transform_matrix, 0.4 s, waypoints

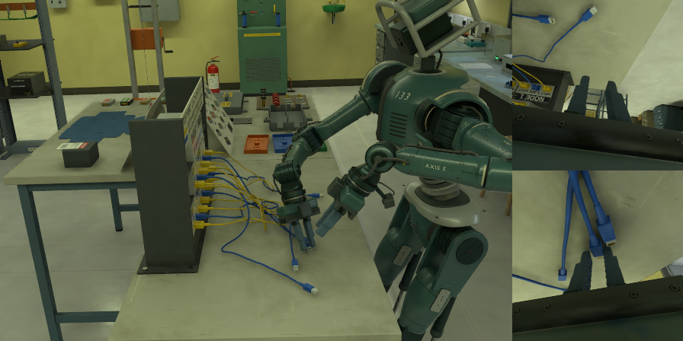R 399 126 878, -17 43 -89, -92 -38 0, 19. L 422 368 1058, 57 -15 -81, 26 97 1, 25. Base. Camera 696 1397 1615, -12 -92 -37, -99 14 -3
right matrix: 0.341 -0.924 -0.175 0.399 -0.818 -0.383 0.429 0.126 -0.463 -0.003 -0.886 0.878; gripper: 0.019
left matrix: -0.780 0.262 0.568 0.422 0.215 0.965 -0.150 0.368 -0.587 0.006 -0.809 1.058; gripper: 0.025
base: 0.000 0.000 0.000

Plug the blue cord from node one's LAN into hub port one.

right matrix: 0.320 -0.933 -0.164 0.409 -0.827 -0.360 0.432 0.120 -0.462 -0.002 -0.887 0.878
left matrix: -0.780 0.262 0.568 0.422 0.215 0.965 -0.150 0.368 -0.587 0.005 -0.809 1.058
